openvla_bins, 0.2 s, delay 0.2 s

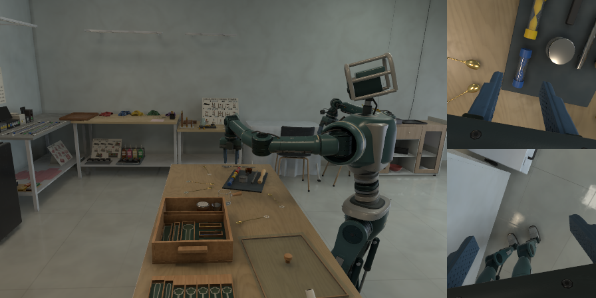R 618 -78 1980, -25 92 30, 77 1 64, 110. L 38 63 1655, -1 95 31, 97 8 -21, 45. Base. Camera 1577, 2 -97 -25

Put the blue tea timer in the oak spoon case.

128 128 128 128 128 128 255 128 154 132 125 128 128 76 128 128 128
